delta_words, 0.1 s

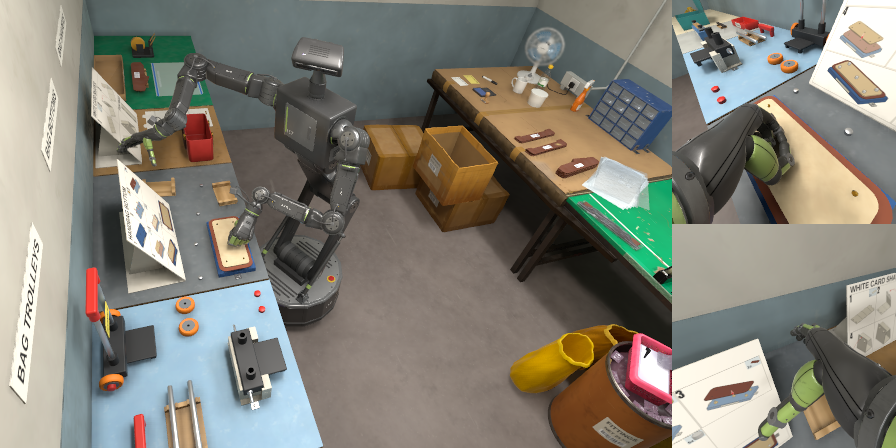R -607 1089 1343, -22 82 -54, -92 1 39, 96, tips 15 -31 112, 21 125 112, 4 125 113, -12 125 109, -29 121 88. L -230 1291 1156, -49 87 0, -1 -1 100, 0, tips 20 -39 104, 20 -51 105, 6 -44 72, -9 -40 64, -21 -39 58. Base. Camera 1332, 10 70 71, 99 -15 0

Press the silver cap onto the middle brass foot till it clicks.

R left 1 down 1 near 1 tipaway 0t499499500i500500500m500501499r500500500l500500500 L right 1 down 1 tipright 1t499496499i501504499m500500497r500500497l501500498 B500500500
